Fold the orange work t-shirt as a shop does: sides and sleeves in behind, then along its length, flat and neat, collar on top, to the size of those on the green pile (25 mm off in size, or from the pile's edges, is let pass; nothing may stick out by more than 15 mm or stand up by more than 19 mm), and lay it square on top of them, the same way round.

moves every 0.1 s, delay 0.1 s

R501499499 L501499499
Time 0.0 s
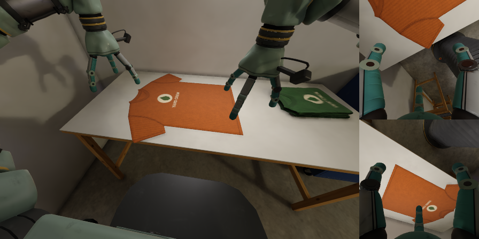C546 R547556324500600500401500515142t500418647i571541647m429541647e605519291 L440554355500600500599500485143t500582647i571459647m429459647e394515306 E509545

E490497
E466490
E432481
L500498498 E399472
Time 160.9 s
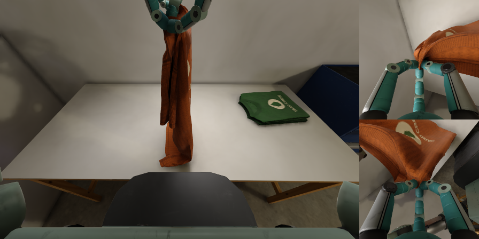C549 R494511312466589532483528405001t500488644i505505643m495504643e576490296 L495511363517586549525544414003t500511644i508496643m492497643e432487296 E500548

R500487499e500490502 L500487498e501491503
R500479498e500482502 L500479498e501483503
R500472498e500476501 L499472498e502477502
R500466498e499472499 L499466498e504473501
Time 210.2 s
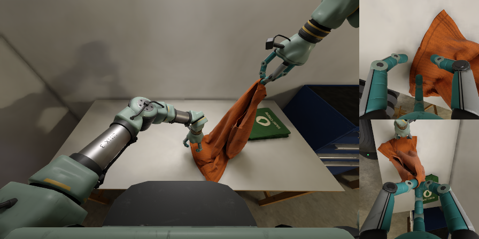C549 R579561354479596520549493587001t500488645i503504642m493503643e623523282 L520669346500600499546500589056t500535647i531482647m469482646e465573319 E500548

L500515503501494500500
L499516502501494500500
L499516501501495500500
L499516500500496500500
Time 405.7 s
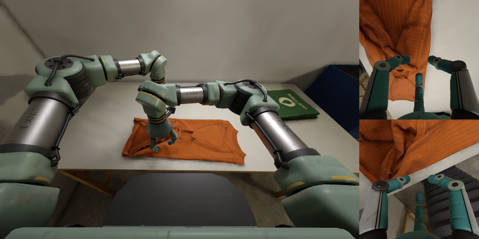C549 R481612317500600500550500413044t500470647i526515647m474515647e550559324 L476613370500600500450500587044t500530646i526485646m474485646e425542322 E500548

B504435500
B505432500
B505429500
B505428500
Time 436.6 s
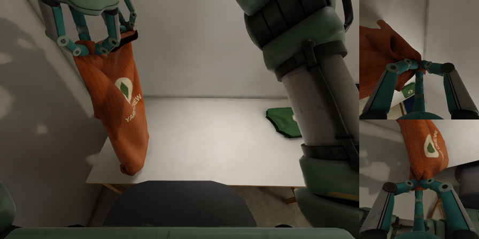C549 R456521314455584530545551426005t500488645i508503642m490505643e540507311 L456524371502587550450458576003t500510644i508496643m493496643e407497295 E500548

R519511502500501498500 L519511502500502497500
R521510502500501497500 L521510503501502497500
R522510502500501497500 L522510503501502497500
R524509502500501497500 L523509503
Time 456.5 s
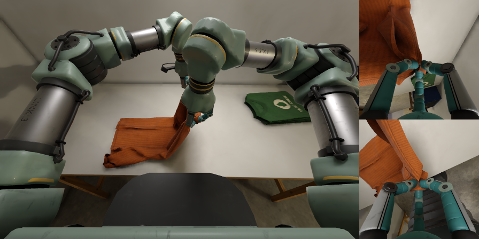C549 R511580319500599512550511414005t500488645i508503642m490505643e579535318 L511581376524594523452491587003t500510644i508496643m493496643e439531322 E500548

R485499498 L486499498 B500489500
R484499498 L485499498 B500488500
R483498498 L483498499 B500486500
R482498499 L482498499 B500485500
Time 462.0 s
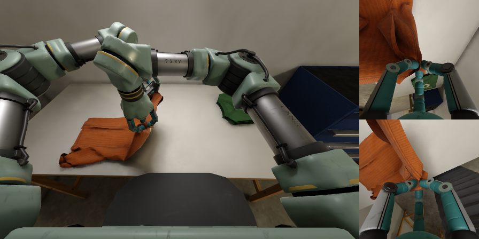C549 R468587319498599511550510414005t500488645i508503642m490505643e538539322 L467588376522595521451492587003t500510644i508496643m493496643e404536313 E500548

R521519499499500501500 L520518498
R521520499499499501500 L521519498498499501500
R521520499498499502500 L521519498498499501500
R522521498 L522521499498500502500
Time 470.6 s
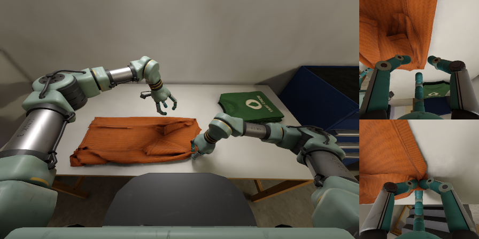C549 R517641318466594500547517414005t500488644i508503642m490505644e605587299 L483615371526597505452508587042t500529647i525486647m475485647e415552320 E500548

R513499499 B500511500
R514499499 B500512500
R515499499 B500512500
R516499499 B500513500
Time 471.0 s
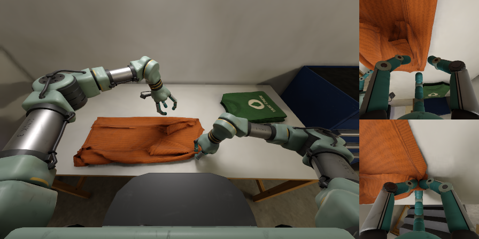C549 R521641318466594500547517413005t500488644i508503642m490505644e608586297 L483615371526597505452508587042t500529647i525486647m475485647e415552320 E500548

R517499499 B500514500
R518499499 B500515499
R518498499 B500515500
R519498499 B500516500
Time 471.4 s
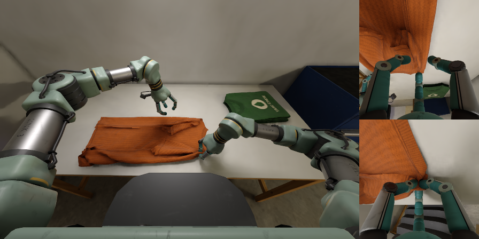C549 R527641318466594500547517413005t500488644i508503642m490505644e613584294 L483615371526597505452508587042t500529647i525486647m475485647e415552320 E500548

R520498499 B500517500
R521499499 B500517499
R520499499 B500517500
R521499499 B500517500
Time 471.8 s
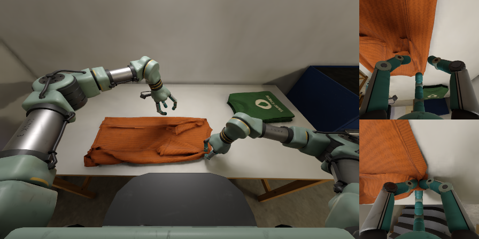C549 R534641318466594500547517413005t500488644i508503642m490505644e618583289 L483615371526596505452508587042t500529647i525486647m475485647e415552320 E500548

R522499499 B500518500
R522499499 B500518500
R522499499 B500518500
R521498499 B500517500
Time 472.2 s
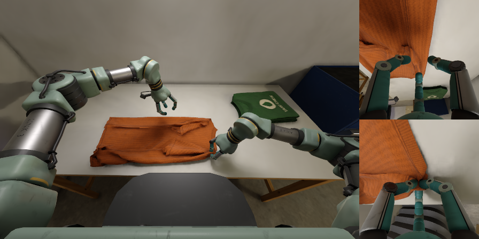C549 R541641318466594500547517413005t500488644i508503642m490505644e622580284 L483615371526597505452508587042t500529647i525486647m475485647e415552320 E500548

R522499499 B500517500
R522499499 B500518500
R521499499 B500518500
R520498499 B500517500
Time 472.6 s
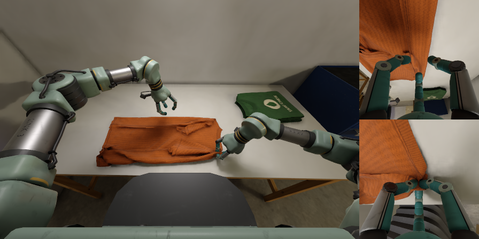C549 R548641318466594500547517413005t500488644i508503642m490505644e626578280 L483615371526597505452508587042t500529647i525486647m475485647e415552320 E500548

R519498499 B500516500
R520499499 B500516499
R520499499 B500516499
R519499499 B500515500
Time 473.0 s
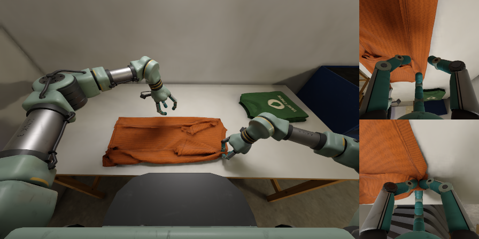C549 R555641318466594500547517414005t500488644i508503642m490505644e630576275 L483615371526596505452508587042t500529647i525486647m475485647e415552320 E500548

R517498499 B500514500
R517498499 B500514500
R516499499 B500513500
R515499499 B500512500
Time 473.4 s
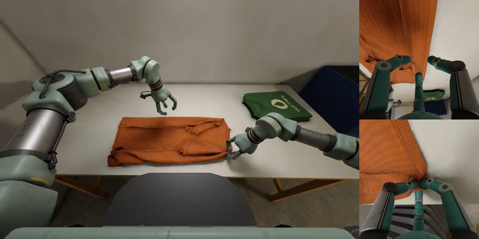C549 R561641318466594500547517413005t500488644i508503642m490505644e633574271 L483615371526597505452508587042t500529647i525486647m475485647e415552320 E500548

R513499499 B500511500
R513499499 B500510500
R512498499 B500509500
R510498499 B500508500
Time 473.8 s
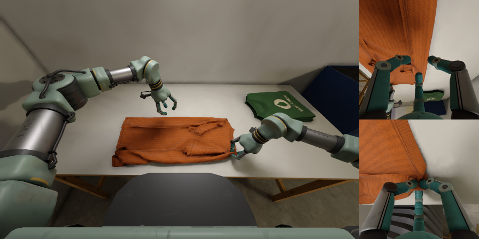C549 R566642318466594500547517413005t500488644i508503642m490505644e634572268 L483615371526596505452508587042t500529647i525486647m475485647e415552320 E500548

R509499499 B500508500
R507499499 B500507500
R506499499 B500505500
R504498499 B500504500
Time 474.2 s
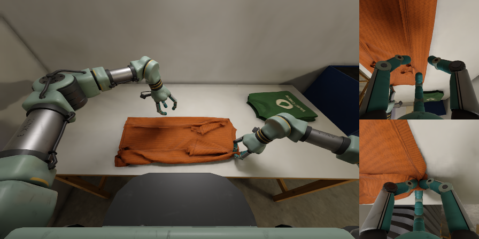C549 R570642318466594500547517413005t500488644i508503642m490505644e635571266 L483615371526597505452508587042t500529647i525486647m475485647e415552320 E500548

R504499499
B500502500
R501499499
hold
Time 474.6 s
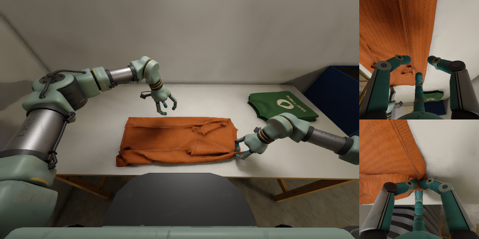C549 R571641318466594500547517413005t500488644i508503642m490505644e636571265 L483615371526597505452508587042t500529647i525486647m475485647e415552320 E500548

hold
L498498498500501500500
R499498499500500499500 L492497492501505501500
R499498499500500498500 L485496485501510503500
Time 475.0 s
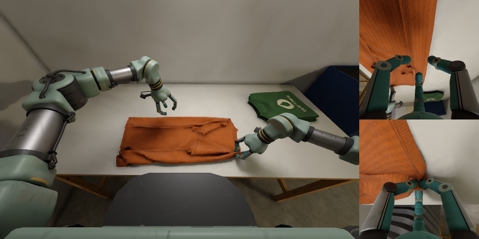C549 R571642318466594500547517413005t500488644i508503642m490505644e636571265 L483615371526597505452508588042t500529647i525486647m475485647e415552320 E500548

R498498499500500497500 L478495478501514504500
R498498499500500496500 L474494475501516504500
R498498499500500495500 L471494472501516504500
R499498499500500495500 L469495470501516504500
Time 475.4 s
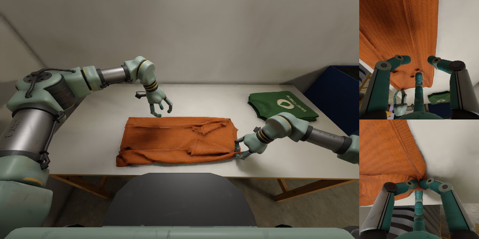C549 R571642318469595500548515413005t500488644i508503642m490505644e635571266 L476613365522597503466505594042t500529647i525486647m475485647e409550318 E500548

R499499499501500495500 L467496469501516504500
R499499499500500495500 L465496468501517504500
R499499499500500494500 L464497466501517504500
R498498499500500494500 L463497465501516504500
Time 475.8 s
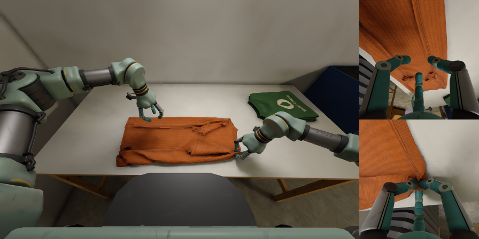C549 R571642318475597500548513413005t500488644i508503642m490505643e635571268 L465612355518598501484502599042t500529647i525486647m475485647e399547313 E500548

R498498499501500493500 L462498464501516504500
R499498499501500493500 L461499464501516504500
R499499499500500493500 L461500465501516505500
R499499499500500494500 L460502465501516505500
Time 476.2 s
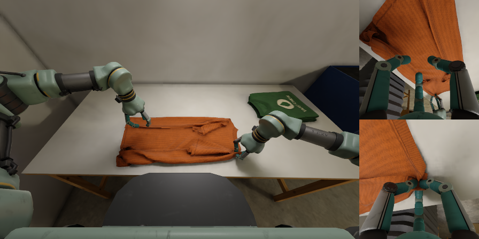C549 R572641318482598501549510413005t500488644i508503642m490505643e634571271 L453612343514599500502500600042t500529647i525486647m475485647e388544305 E500548

R498499499500500494500 L461503465501516505500
R499498500500500494500 L461504466501517504500
R499498499500500494500 L463505467501517504500
R499499499500500494500 L463506468501516504500
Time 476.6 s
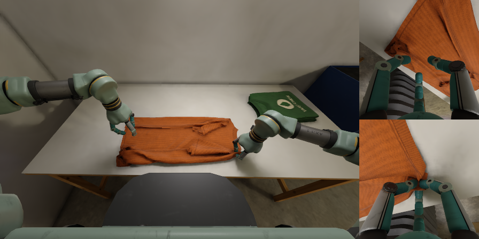C549 R571641319489599501550506413005t500488644i508503642m490505643e632571274 L440613332508600499521499598042t500529647i525486647m475485647e378543296 E500548

R499499499500500494500 L465507469501516504500
R499499499500500495500 L466508470501516505500
R500499499500500495500 L468508472501516505500
R500499499500500495500 L470508474501515504500
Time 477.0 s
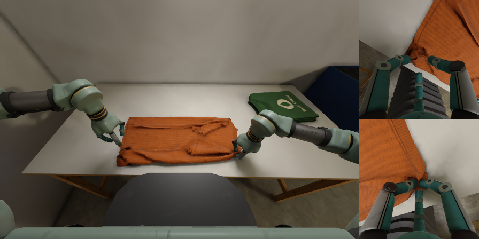C549 R571641319495600500550503413005t500488644i508503642m490505643e631571277 L428616323503600500539499592042t500529647i525486647m475485647e370543285 E500548

R500499499500500496500 L473508476500511503500
R499499499500500497500i479489485 L476507479
R500499499500500498500 L484505486
L492502492
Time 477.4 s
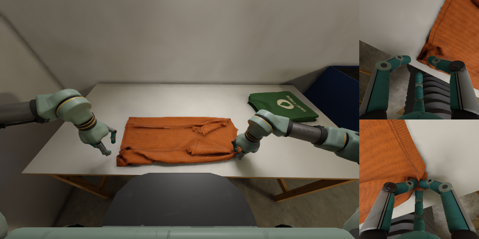C549 R572641319499600500550501413005t500488644i508503642m490505643e630571279 L419619316500600500549500587042t500529647i525486647m475485647e364545276 E500548

hold
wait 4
L500499499
L500499500
hold
